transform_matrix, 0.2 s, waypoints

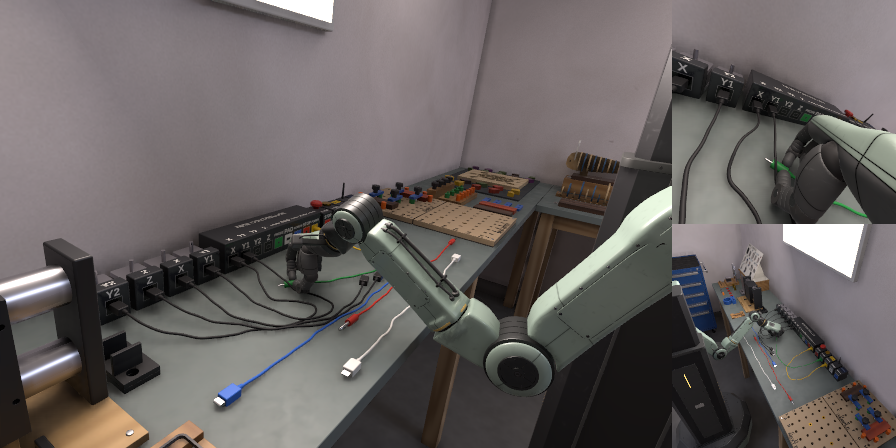R 138 -633 3, 4 -19 -98, -51 -85 14, 0, tips 23 44 128, 24 71 131, 8 54 76, -14 52 67. Base. Camera 753 -140 425, -79 -52 -33, -57 81 9
matrix: 0.860 -0.508 0.039 0.138 -0.493 -0.850 -0.186 -0.633 0.128 0.140 -0.982 0.003; gripper: 0.000; thumb: 0.023 0.044 0.128; index: 0.024 0.071 0.131; middle: 0.008 0.054 0.076; ring: -0.014 0.052 0.067
base: 0.000 0.000 0.000

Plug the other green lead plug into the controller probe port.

matrix: 0.862 -0.505 0.039 0.138 -0.491 -0.852 -0.181 -0.632 0.125 0.137 -0.983 0.001; thumb: 0.023 0.052 0.124; index: 0.026 0.061 0.126; ring: -0.014 0.051 0.068
